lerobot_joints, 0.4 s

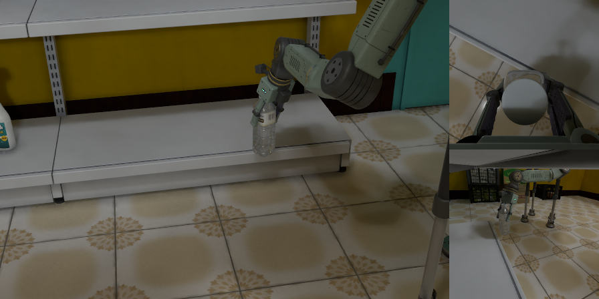R joints 111 -34 -68 98 -19 -64 151, 690 -96 265, 39 -12 -91, -29 -96 0, 53. Torso joints 437. Camera -121 1214 1007, 52 -71 -48, -82 -58 -2
{"j1.pos": 110.7, "j2.pos": -33.7, "j3.pos": -68.3, "j4.pos": 98.5, "j5.pos": -19.4, "j6.pos": -64.3, "j7.pos": 150.6, "grip.pos": 44, "t1.pos": 437.3}

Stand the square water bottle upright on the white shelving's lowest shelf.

{"j1.pos": 131.0, "j2.pos": -45.3, "j3.pos": -68.3, "j4.pos": 93.5, "j5.pos": -32.4, "j6.pos": -55.3, "j7.pos": 154.7, "grip.pos": 36, "t1.pos": 437.9}
